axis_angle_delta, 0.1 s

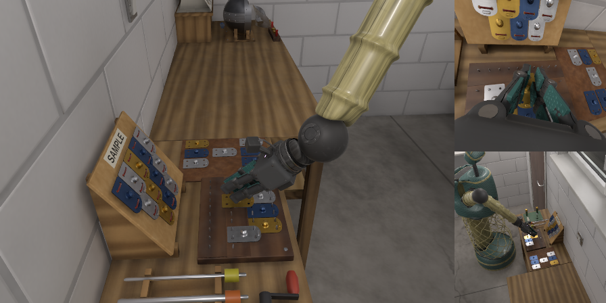R 727 -178 89, 69 20 -70, 28 -96 0, 12. Base. Camera 405 281 571, 49 -66 -57, -81 -58 -2

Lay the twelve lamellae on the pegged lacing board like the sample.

position: -1.7 0.9 -1.0; rotation: 0.39 0.72 0.58 0.2; gripper: 0.0
